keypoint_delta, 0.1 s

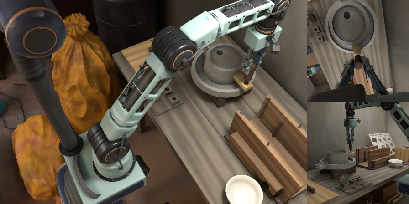R 341 829 756, 0 100 1, 88 -1 48, 26. Base. Camera 1070, -2 81 59, 100 2 0

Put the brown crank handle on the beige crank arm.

R500502500523500513477500487
